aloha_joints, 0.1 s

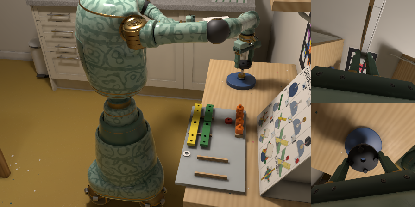R joints 107 37 -109 79 -108 93 -94, 572 -248 109, 0 1 -100, -96 -26 0, 75. L joints 68 42 -90 125 -9 -75 -156, 539 73 175, 94 -35 -3, 3 0 100, 15. Torso joints 311. Base. Camera -225 -1453 870, 23 79 -57, 95 -31 -5
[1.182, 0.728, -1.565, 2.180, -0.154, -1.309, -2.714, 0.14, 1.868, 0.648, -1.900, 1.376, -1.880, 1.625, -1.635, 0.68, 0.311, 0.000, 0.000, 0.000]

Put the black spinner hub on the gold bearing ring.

[1.182, 0.728, -1.566, 2.180, -0.157, -1.309, -2.714, 0.07, 1.855, 0.643, -1.905, 1.375, -1.889, 1.614, -1.625, 0.58, 0.311, 0.000, 0.000, 0.000]
